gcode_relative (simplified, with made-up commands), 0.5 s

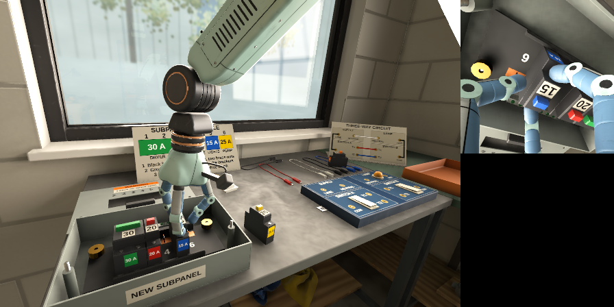R 402 189 72, 2 10 -99, 16 98 10, 38, tips 0 -22 143, 29 7 144, -28 7 144. Base. Camera 59 332 330, 76 -57 -30, -59 -81 5

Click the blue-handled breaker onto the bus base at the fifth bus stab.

G91 G1 X0.2 Y-0.5 Z28.6 A0.0 B0.0 C0.0 S78.7
M100 (thumb) 0.0 -11.1 1.2
M100 (index) 13.3 11.5 1.9
M100 (middle) -13.1 11.8 2.1
